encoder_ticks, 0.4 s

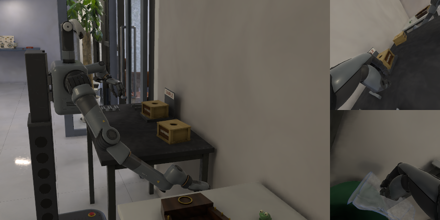R joints 15 40 -25 41 -35 -1 92, 611 -522 632, 28 -8 -96, 92 -26 29, 0, tips 15 36 124, 24 50 125, 6 49 125, -13 48 121. L joints -35 67 41 108 126 -70 -63, 401 464 951, 21 -27 -94, -60 73 -34, 13, tips 17 -32 124, 25 -62 125, 6 -62 125, -14 -62 121. Torso joints 623. Base. Camera -65 -1740 1460, 34 90 -26, 94 -35 2
2215,2499,1763,2516,1646,2042,3090,0,15,36,124,24,50,125,6,49,125,-13,48,121,1647,2809,2510,3271,3476,1251,1334,13,17,-32,124,25,-62,125,6,-62,125,-14,-62,121,623,0,0,2048

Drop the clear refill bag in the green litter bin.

2211,2524,1728,2543,1672,2026,3104,0,19,57,117,23,38,120,6,44,122,-12,49,121,1644,2814,2517,3271,3481,1249,1338,13,17,-32,124,25,-62,125,6,-62,125,-14,-62,121,612,0,0,2048
